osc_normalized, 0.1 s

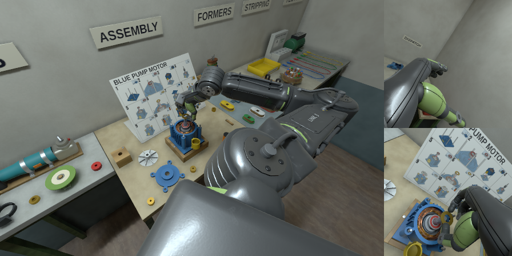R 286 -511 990, 0 0 -100, 91 -40 1, 14, tips 17 26 107, 17 66 109, 6 45 65, -10 41 58, -22 41 52. L 431 335 1412, 95 -26 -16, -30 -91 -29, 96, tips 15 12 123, 21 -106 124, 4 -106 125, -13 -107 122, -28 -104 102. Base. Head -65 45. Camera 54 -74 1428, 30 -64 -71, -91 -43 0

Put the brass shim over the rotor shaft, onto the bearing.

[0.006, 0.003, 0.000, 0.000, 0.000, 0.000, 1.00, 0.000, 0.000, 0.000, 0.000, 0.000, 0.000, 0.000, 0.000, 0.000, 0.000, 0.000, 0.000, 0.000, 0.000, 0.000, 0.000, 0.000, 0.000, 0.000, 0.000, 0.000, -1.00, 0.000, 0.000, 0.000, 0.000, 0.000, 0.000, 0.000, 0.000, 0.000, 0.000, 0.000, 0.000, 0.000, 0.000, 0.000, 0.000, 0.000, 0.000, 0.000, 0.000]
